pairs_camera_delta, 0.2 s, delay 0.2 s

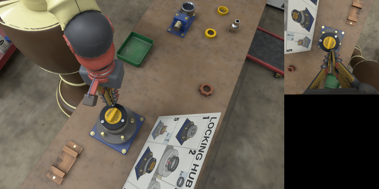R -93 10 583, 0 42 91, -98 -16 7, 4. Camera 726, 1 -40 -91

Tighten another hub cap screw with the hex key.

position x=+0 y=+2 z=+3 rotation rx=+0.1 ry=+1.2 rz=+2.7 grip=-4
